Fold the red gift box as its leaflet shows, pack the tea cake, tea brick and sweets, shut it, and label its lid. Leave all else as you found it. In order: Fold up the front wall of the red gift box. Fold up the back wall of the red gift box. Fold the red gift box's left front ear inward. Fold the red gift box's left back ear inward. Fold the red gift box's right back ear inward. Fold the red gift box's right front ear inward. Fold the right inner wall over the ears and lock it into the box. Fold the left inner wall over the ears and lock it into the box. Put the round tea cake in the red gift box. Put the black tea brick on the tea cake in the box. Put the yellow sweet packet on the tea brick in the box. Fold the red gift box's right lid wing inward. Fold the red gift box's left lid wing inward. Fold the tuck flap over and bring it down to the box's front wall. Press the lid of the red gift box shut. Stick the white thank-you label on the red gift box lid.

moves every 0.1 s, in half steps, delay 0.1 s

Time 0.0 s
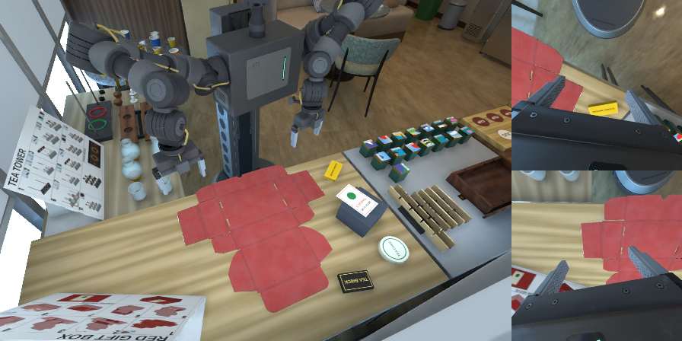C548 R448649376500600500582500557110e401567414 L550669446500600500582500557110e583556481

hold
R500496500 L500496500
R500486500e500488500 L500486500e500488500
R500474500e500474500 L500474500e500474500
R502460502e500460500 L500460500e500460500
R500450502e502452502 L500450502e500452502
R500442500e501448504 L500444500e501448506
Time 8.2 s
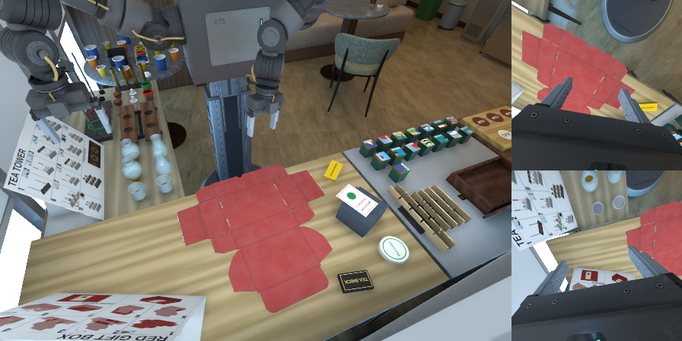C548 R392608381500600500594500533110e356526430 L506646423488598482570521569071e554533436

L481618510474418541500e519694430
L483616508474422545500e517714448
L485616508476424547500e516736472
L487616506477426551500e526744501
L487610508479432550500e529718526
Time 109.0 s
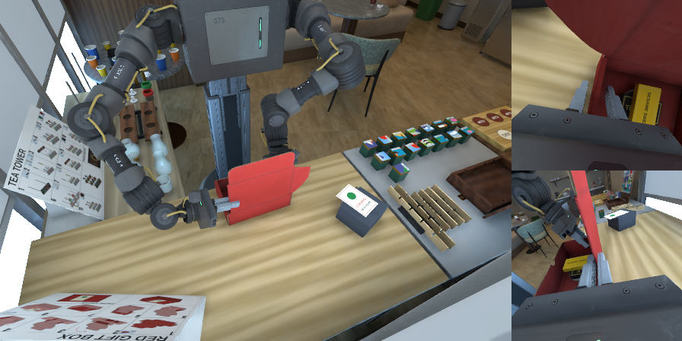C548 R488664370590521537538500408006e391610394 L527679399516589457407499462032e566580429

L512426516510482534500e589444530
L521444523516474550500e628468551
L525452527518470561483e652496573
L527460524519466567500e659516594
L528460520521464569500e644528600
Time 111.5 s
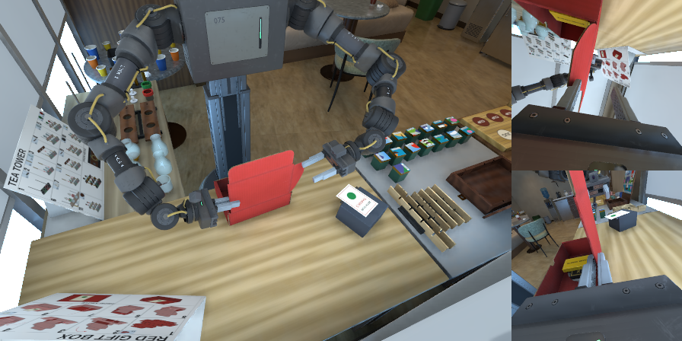C548 R488664370590521538539499408006e391610394 L540649386410523463538500407063e617612474

L447500505
L442500496500500500495
L445500491
L455500486500500500477
L468502486
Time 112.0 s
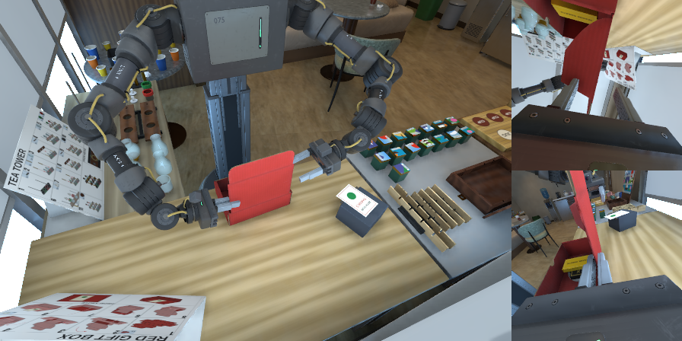C548 R488664370590521538538500408006e391610394 L528649387410523464537500407055e614615470

L478502485500500500474
L487502488
L495502489500500500471
hold
hold
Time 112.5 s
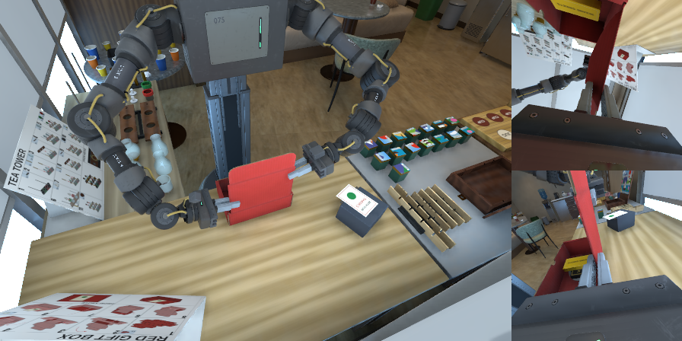C548 R488664370591521537538500407006e391610394 L525649384409522464537500407007e611616467

hold
L499502496
hold
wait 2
R496504499500502502520 L498504498
R490502499500502502530 L498506498
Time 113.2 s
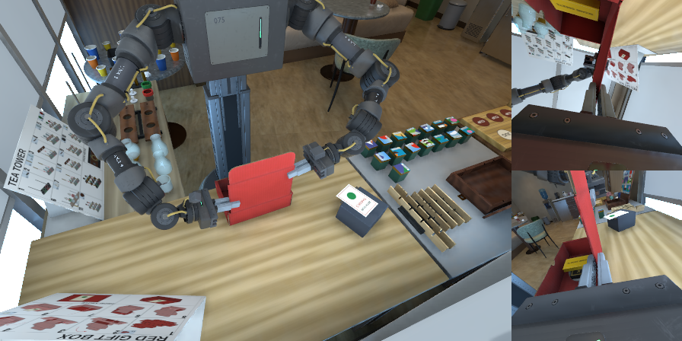C548 R488664370590521537538500407006e391610394 L525649384409522465536501407006e611615467

R477502493
R460500485
R443488472497500506500
R435476461494500513500 L500508500500498498500
R457448456488500527500
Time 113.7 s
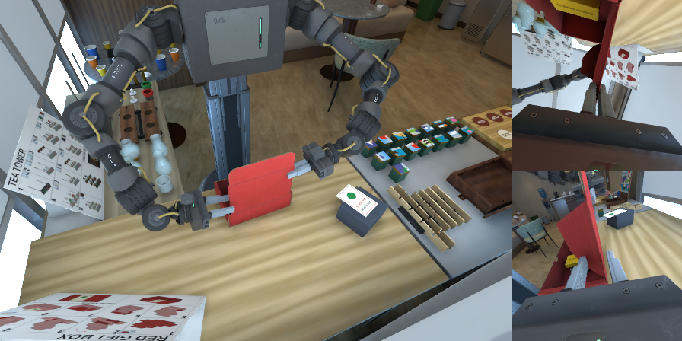C548 R480663366590524536537500407036e386605394 L524649384409522464536500407005e611616467

R489424458485500540464
R520410468482500548500
R535414480481500552500
R553426497479500552500
R567436511479500552500
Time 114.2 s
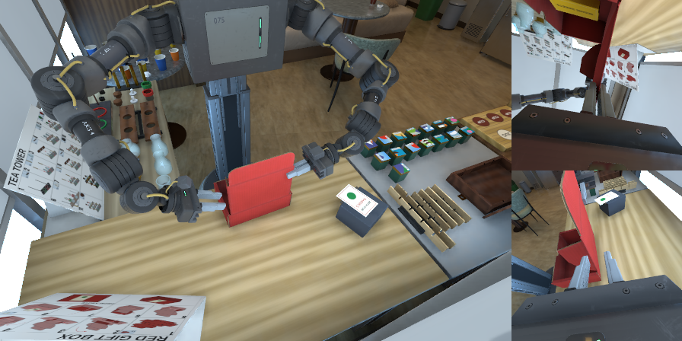C548 R480645359575559530537500407013e391575388 L524649384409522464537500407005e611616467

R581446525481500550500
R589454532482500546500
R594464539485498538500
R595474541488498533500
R601484544491500525500
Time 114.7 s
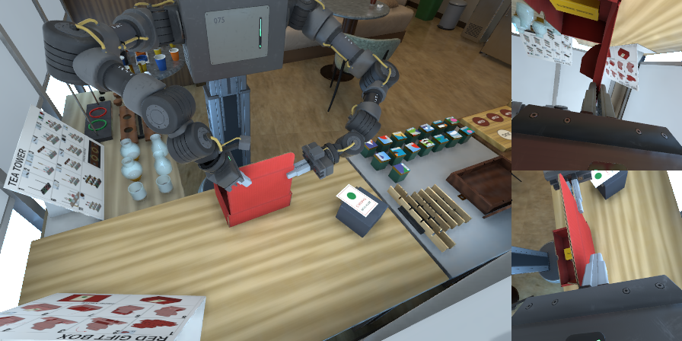C548 R501633366547586519537500407000e418554386 L524649384409522464537500407005e611616467

R605492544491500519500
R607498548494500515500
R599498547494500513500
R561494542497500510500
R517492539
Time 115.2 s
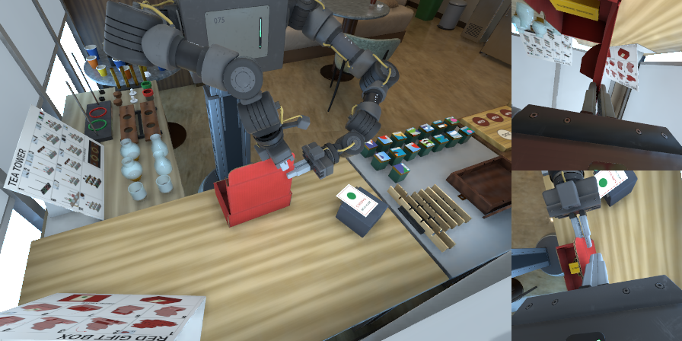C548 R526631378533594513537500407000e446549391 L524649384409522464537500407005e611616467

R485490538
R478492542500500498500
R478502545
R481514552e476498495
R481532550 L507506495
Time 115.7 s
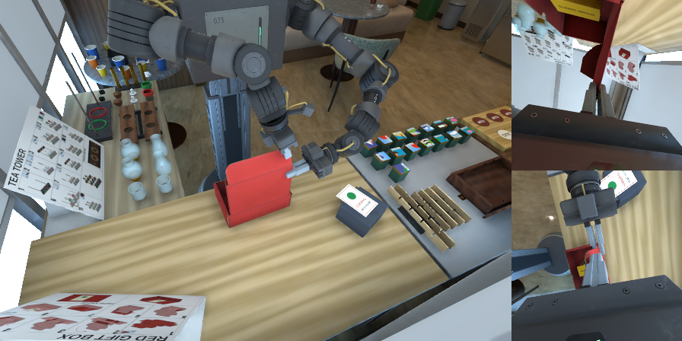C548 R523630387533594512537499407000e440547390 L524649384409522465536499407006e611616467

R485542540
R488550527
R494548515
R497544506
R500534502
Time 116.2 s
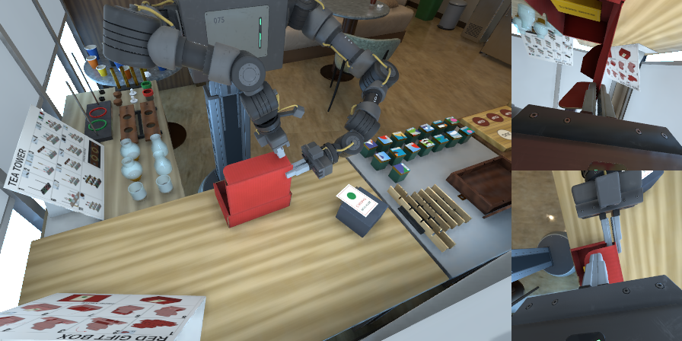C548 R521639394533594512537499407000e439553388 L524649384409522465536499407006e611616467

R500522500
hold
hold
hold
R488518513498498500500 L503506506493498495500
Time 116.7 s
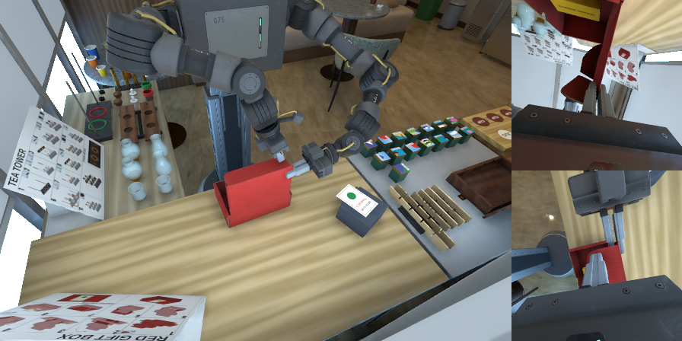C548 R521642394533594512537499407000e440554388 L524649384409522464536499407005e611616467

R478528525494496497500 L498508514483498492500
R473536537490496497500 L495510526474498486500
R475536537488498496500 L492512533466498483500
R479538536488500496500 L489516537462498481500e518506531
R481540534488500496500 L489518537460500481500e516506528
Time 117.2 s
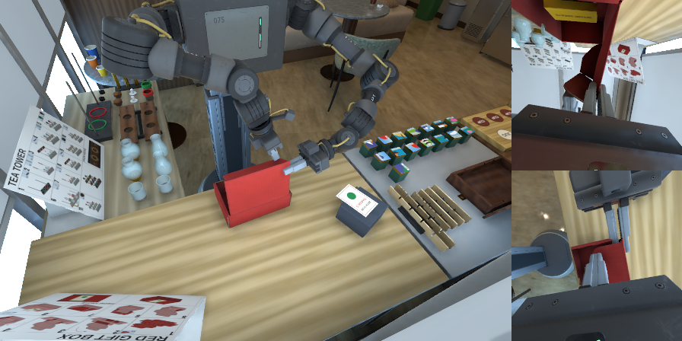C548 R517647401536593505539490408000e436557386 L521650389412522459536476410005e614618473

R484542532486500496500 L491522535460500483500e512512528
R486544528486500496500 L492524533460500483500
R486546526486500496500 L492528533460500483500
R487548524488500496500 L492530531460500483500
R487550521486500496500e518534498 L492532531460500483500
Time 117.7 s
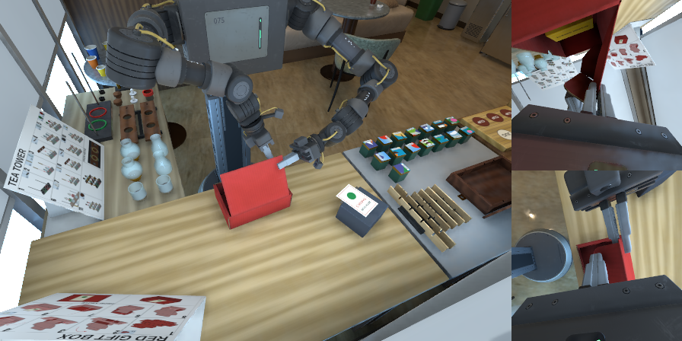C548 R513656409540591494538478410000e438563386 L518654398415519452530442424005e616622479

R489550519487500494500e520540499 L492534529462500483500
R490552515487500494500e522544499 L492536529462500483500
R492550513486502496500e522548501 L492536527462500483500
R493546509486502496500e518548502 L493534523466500483500
R495540505488500496500e512544500 L495530520470500486500
